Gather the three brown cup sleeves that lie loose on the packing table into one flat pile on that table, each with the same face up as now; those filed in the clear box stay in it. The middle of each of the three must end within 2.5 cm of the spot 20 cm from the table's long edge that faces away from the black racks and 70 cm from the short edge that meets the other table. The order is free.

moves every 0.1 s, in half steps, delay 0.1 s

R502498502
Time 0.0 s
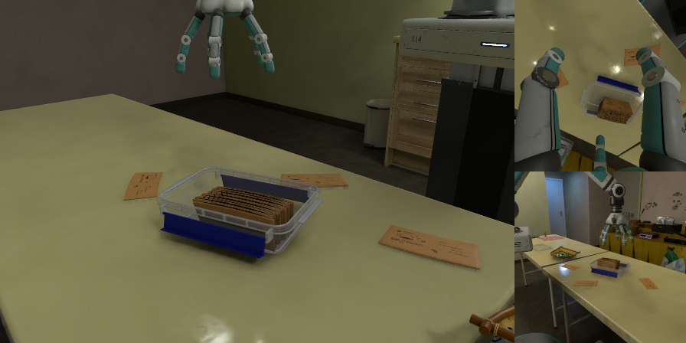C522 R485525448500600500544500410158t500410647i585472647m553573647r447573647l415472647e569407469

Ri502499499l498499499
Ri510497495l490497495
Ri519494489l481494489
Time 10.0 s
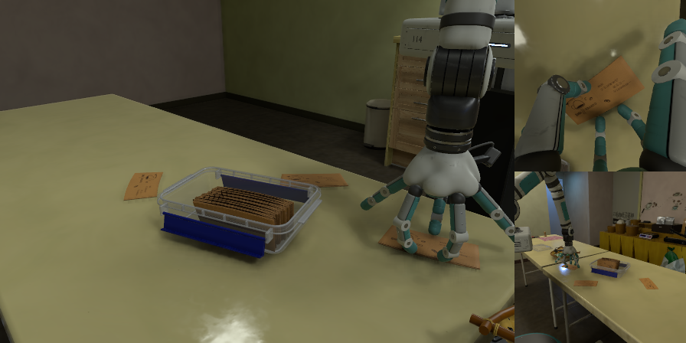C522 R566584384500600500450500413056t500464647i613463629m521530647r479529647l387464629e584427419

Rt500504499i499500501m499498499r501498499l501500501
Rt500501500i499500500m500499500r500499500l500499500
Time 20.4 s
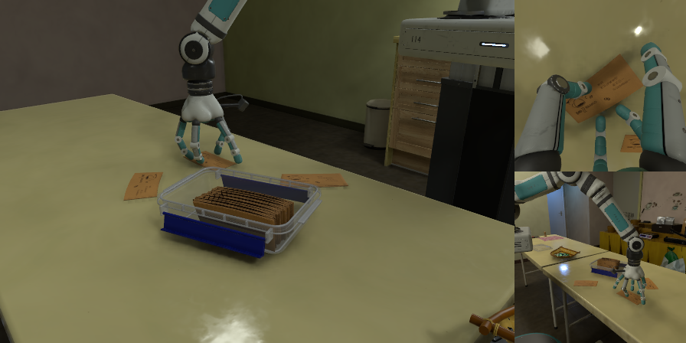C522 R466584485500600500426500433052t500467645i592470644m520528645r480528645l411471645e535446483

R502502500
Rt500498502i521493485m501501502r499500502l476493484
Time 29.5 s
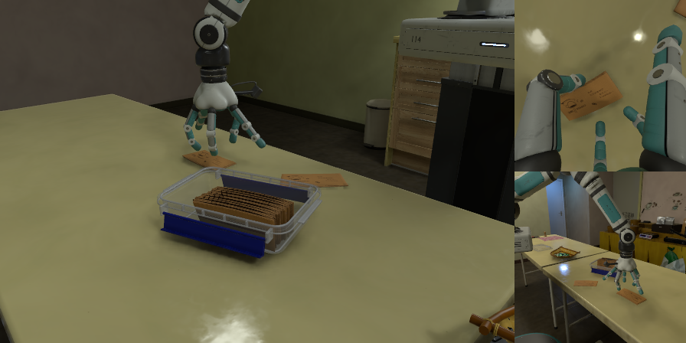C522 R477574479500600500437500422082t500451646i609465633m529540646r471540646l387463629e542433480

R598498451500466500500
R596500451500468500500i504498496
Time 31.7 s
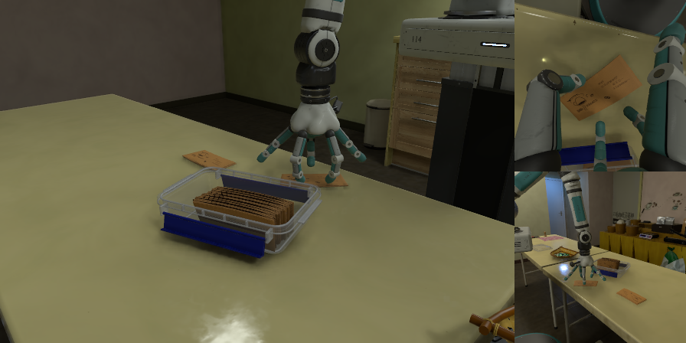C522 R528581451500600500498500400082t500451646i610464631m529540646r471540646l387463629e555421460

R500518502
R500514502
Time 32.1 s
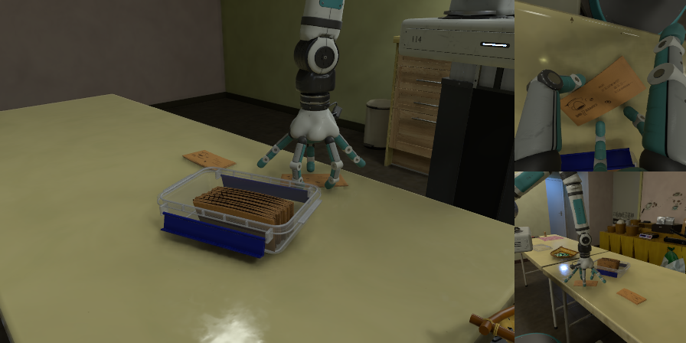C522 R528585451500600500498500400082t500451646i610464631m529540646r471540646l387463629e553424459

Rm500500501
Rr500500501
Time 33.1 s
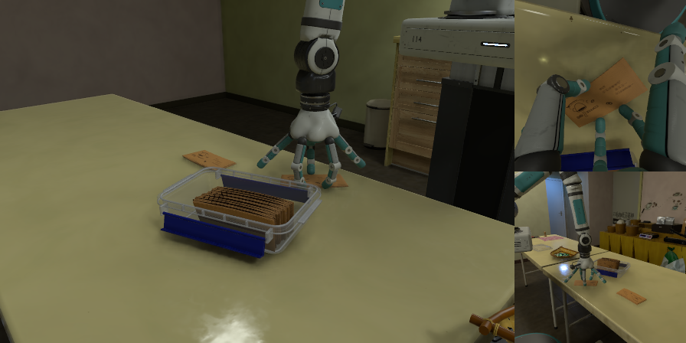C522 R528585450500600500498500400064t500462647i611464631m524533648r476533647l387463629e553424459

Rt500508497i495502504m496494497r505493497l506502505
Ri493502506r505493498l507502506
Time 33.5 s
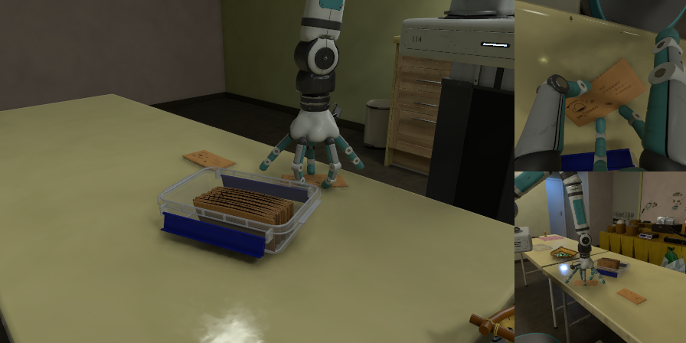C522 R528585451500600500498500400062t500463646i606466635m523533647r477533647l393465635e553424459

Ri494502504l506502505
Ri494502504l506502504
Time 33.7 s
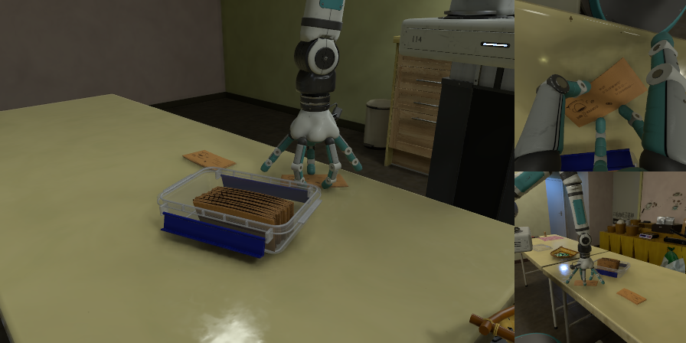C522 R528585451500600500498500400062t500463646i602467639m523533647r477533647l397466638e553424459

R502498504i497501502l503501502
R502490504i496501502
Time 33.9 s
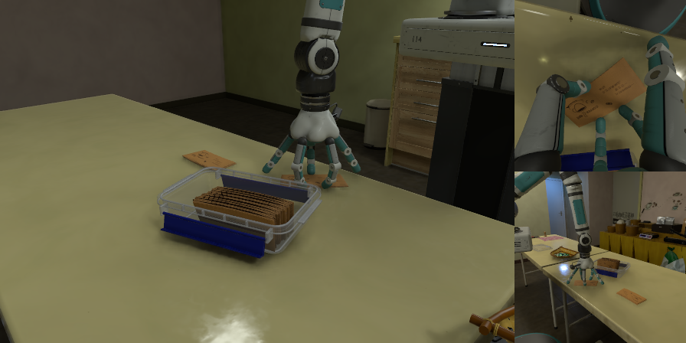C522 R528585451500600500498500400062t500463646i598468641m523533646r477533647l403468642e553424459

R498478504500502500500
R492468506500506500500
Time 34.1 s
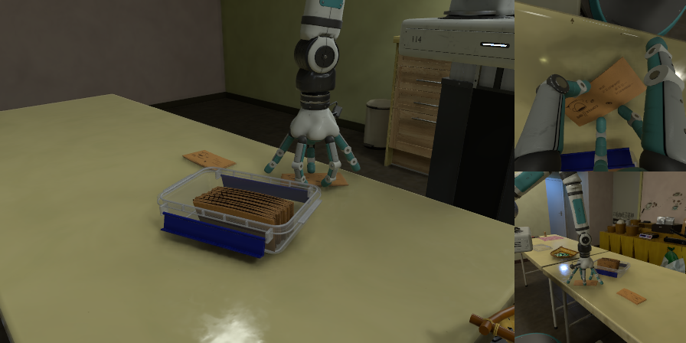C522 R528584451500600500498500400061t500463646i597468642m522533646r479533647l403468642e553423460

R474462515500514500500i496502502
R451460529500522500500
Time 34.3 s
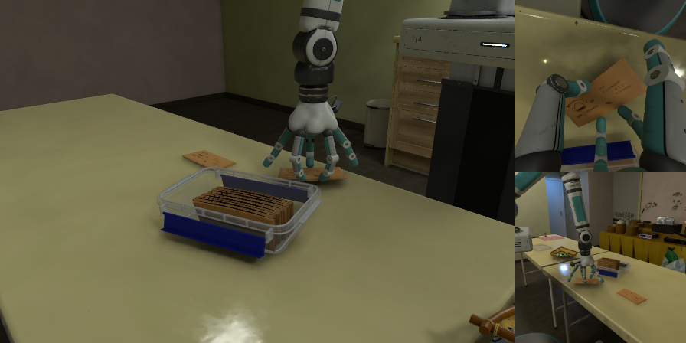C522 R527580452500600500495500400061t500463646i595469642m522533646r479533647l403468642e555421461

R429468542500528500500i496502502
R414478549500532500500i496501502
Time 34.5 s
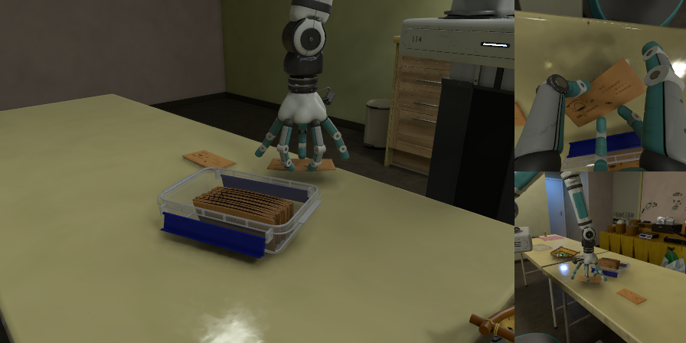C522 R518575456500600500482500402061t500463646i592470644m522533646r479533647l403468642e556418466

R406490551500532500500
R404496553500532500500
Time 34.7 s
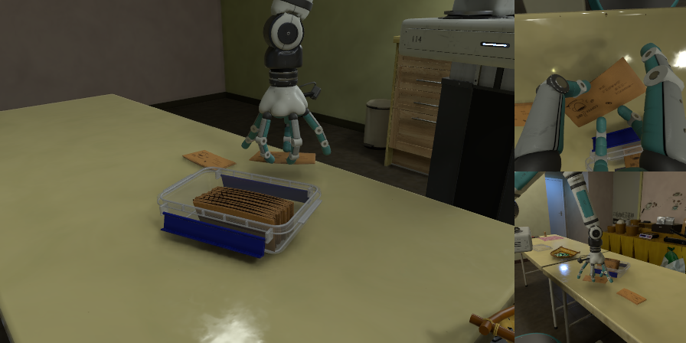C522 R508574462500600500470500405061t500463646i590471645m522533646r479533647l403468642e553420470

R404498553500534502500
R406498553502534502500
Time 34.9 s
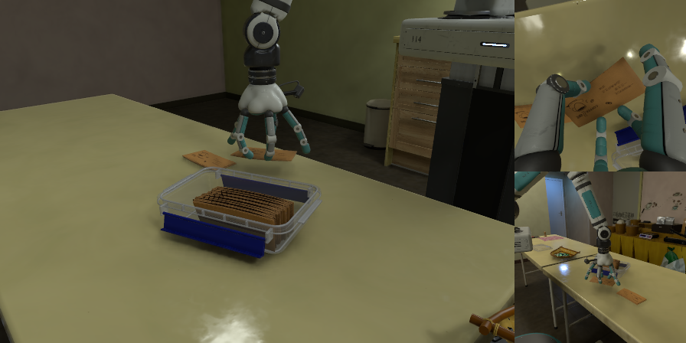C522 R499574467500600499461500408061t500463646i590471645m522533646r479533647l403468642e551422472

R406498551502534500500
R406500551500532500500
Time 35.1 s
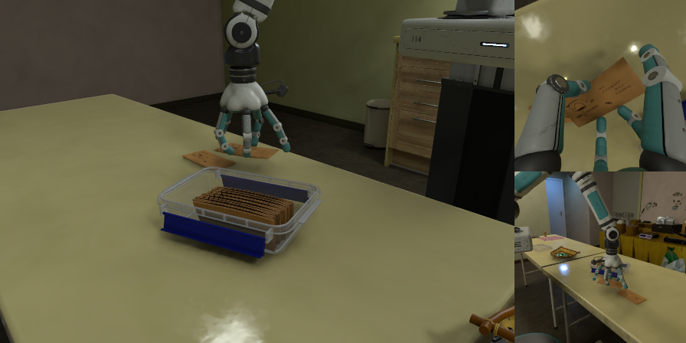C522 R489574472500600500449500414061t500463646i590471645m522533646r479533647l403468642e547426476

R412508549500530502500
R423516544500530502500
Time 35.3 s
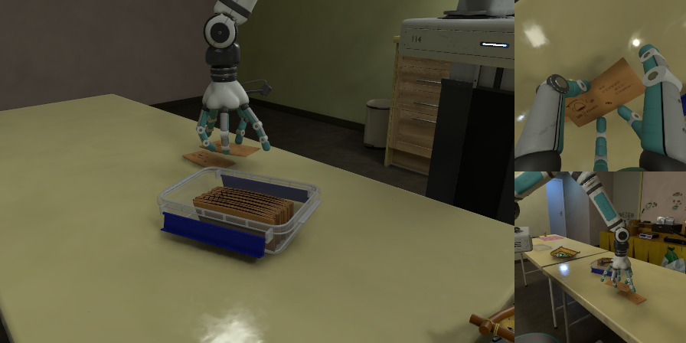C522 R478574478501600500439500421061t500463646i590471645m522533646r479533647l403468642e543431479

R441524532500524502500
R459530523502518502500
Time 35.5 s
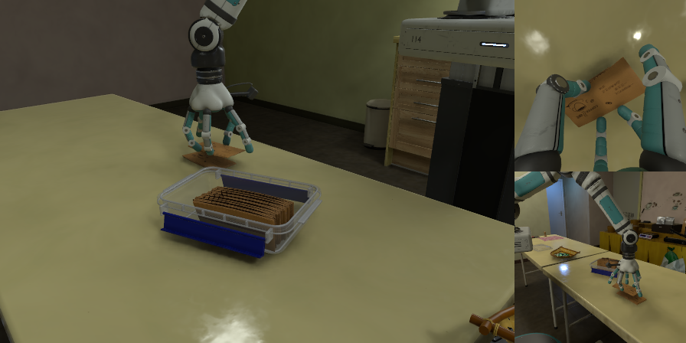C522 R470577483500600500431500428061t500463646i590471645m522533646r479533647l403468642e540437482

R478530511502510502500
R492524504500504502500
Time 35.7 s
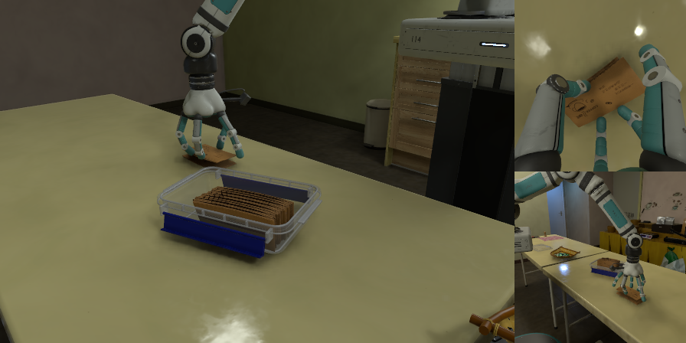C522 R466580485500600500426500432061t500463646i590471645m522533646r479533647l403468642e537442483

hold
hold
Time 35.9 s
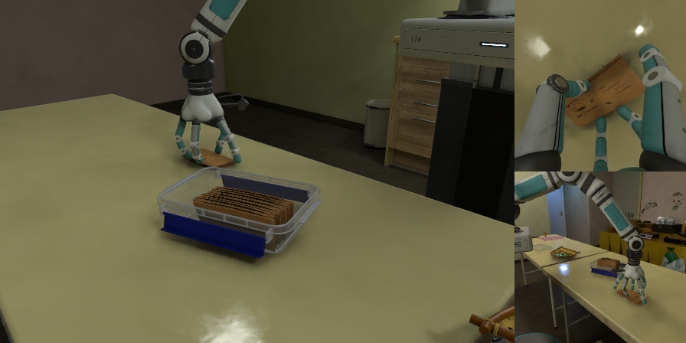C522 R466583485500600500426500433061t500463646i590471645m522533646r479533647l403468642e535445483

R502498500500500500500
hold
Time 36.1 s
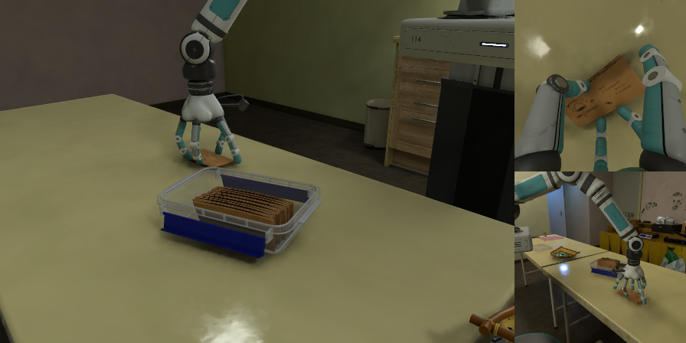C522 R466583485500600500426500433061t500463646i590471645m522533646r479533647l403468642e535445483

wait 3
R504498500
R504498498
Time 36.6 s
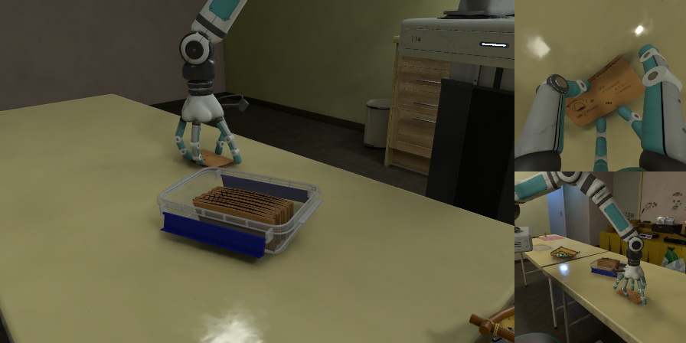C522 R466583485500600500426500433061t500463646i590471645m522533646r479533647l403468642e535445483

hold
hold
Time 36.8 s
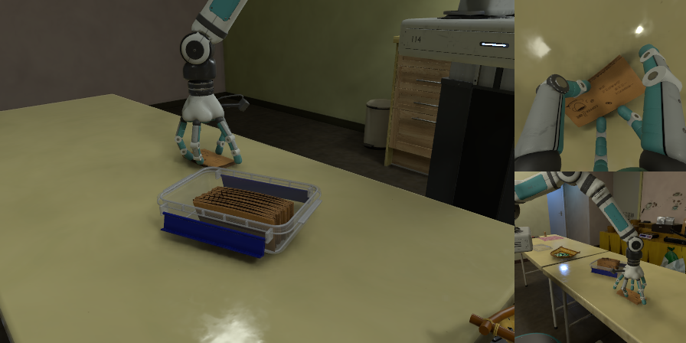C522 R466583485500600500426500433061t500463646i590471645m522533646r479533647l403468642e535445483

hold
R502496500t500506498i502500499m499495499r501495498l496499497
R502494500t500498500i511497494m503501500r497500500l492498494
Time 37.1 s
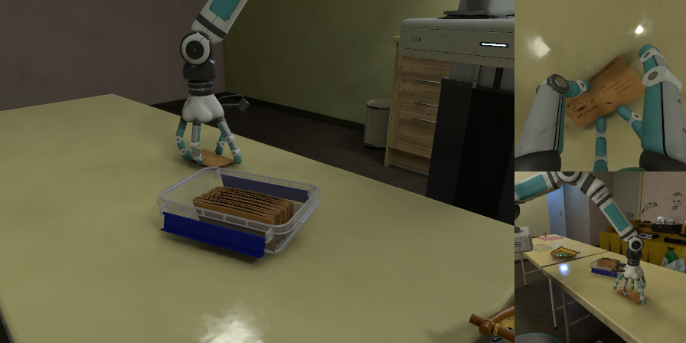C522 R466583485500600500426500433061t500463646i590471645m522533646r479533647l403468642e535445483

R502492500t500490500i517495489m507507500r493506500l486496489
R502490502t500487500i517494488m508509500r491509500l487496490
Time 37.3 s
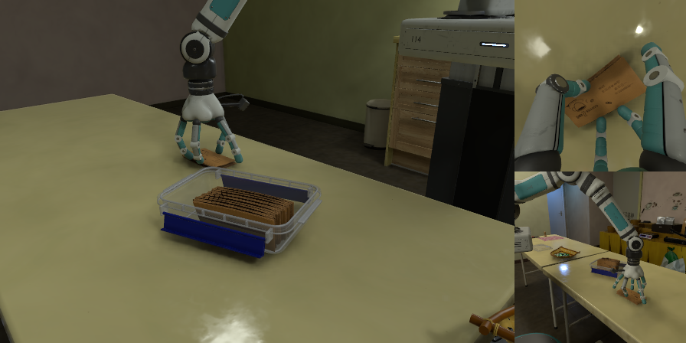C522 R466582485500600500426500433062t500462646i595469642m522532646r478532646l402468641e536445483

R502478502i512496491l490497492
R502464500i508497493m503504500
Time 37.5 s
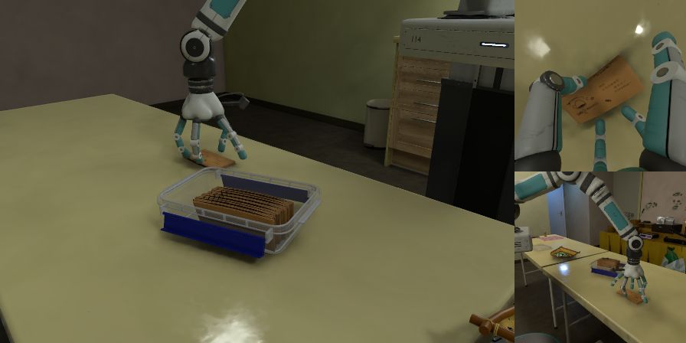C522 R466581485500600500426500433079t500452646i605466635m528539646r472538647l394465635e536444483

R504444500i506498495l496499497
R506426500l496499496
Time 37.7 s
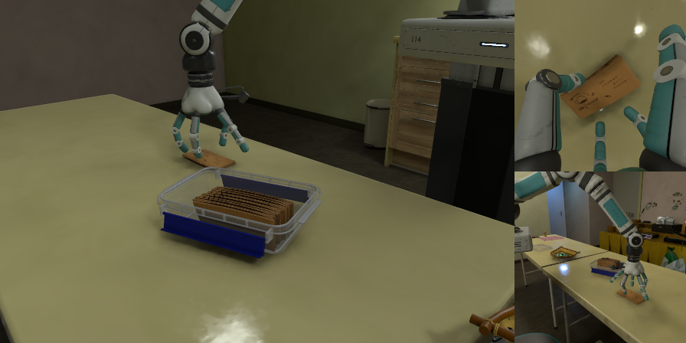C522 R466576485500600500426500433085t500450646i610464631m529541646r470541646l392465633e537442483

R512414500
R522414499l497499497
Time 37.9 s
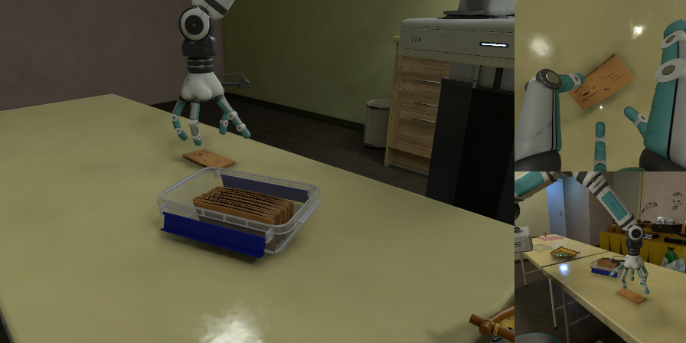C522 R467565485500600500426500433085t500449646i613463629m529541646r470541646l389464631e542433483

R536438499
R546466499
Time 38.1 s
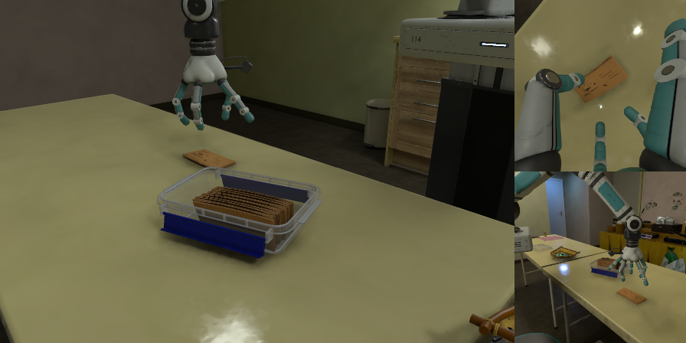C522 R471558485499600500426500433085t500449646i613463629m529541646r470541646l387464629e547427483

R540488499
R530496499
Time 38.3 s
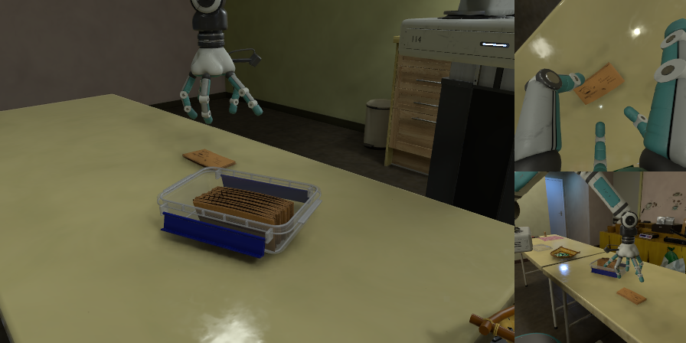C522 R475556485499600500426500433085t500449646i613463629m529541646r470541646l387464629e548424483

R516498500
hold
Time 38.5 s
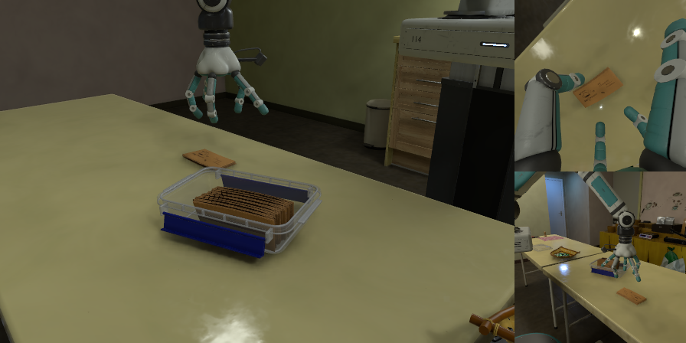C522 R477556484500600500426500433085t500449646i613463629m529541646r470541646l387464629e550423483

hold
hold
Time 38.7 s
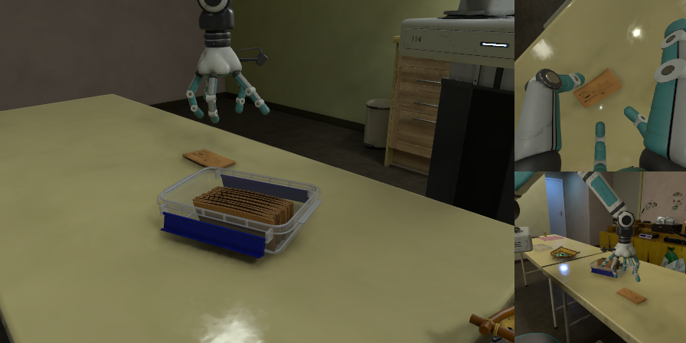C522 R477556484500600500426500433085t500449646i613463629m529541646r470541646l387464629e550422483

hold
hold
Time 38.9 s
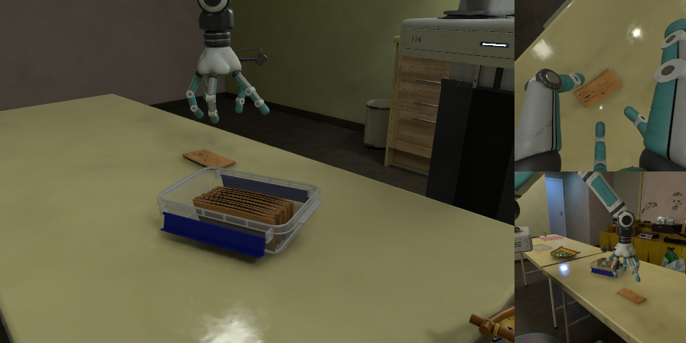C522 R477556484500600500426500433085t500449646i613463629m529541646r470541646l387464629e550422483

hold
hold
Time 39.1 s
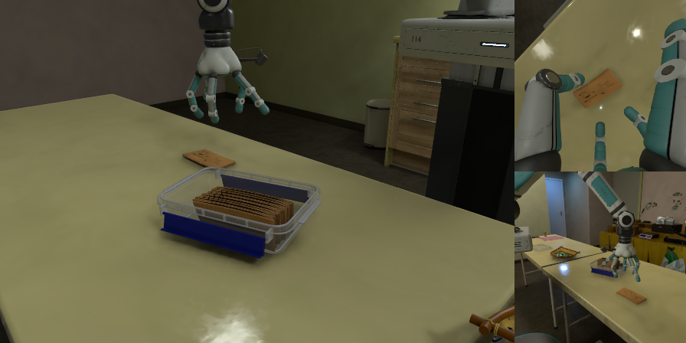C522 R477556484500600500426500433085t500449646i613463629m529541646r470541646l387464629e550422483

hold
hold
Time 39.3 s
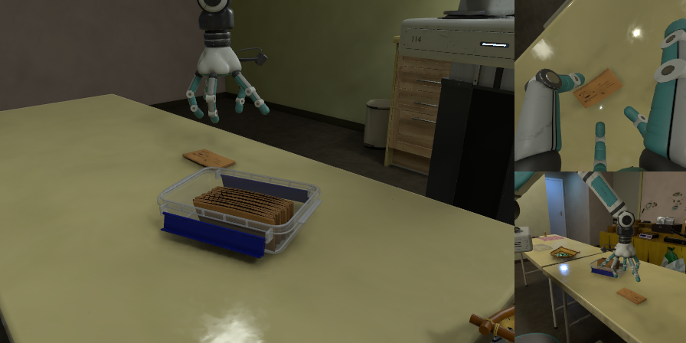C522 R477556484500600500426500433085t500449646i613463629m529541646r470541646l387464629e550422483

done
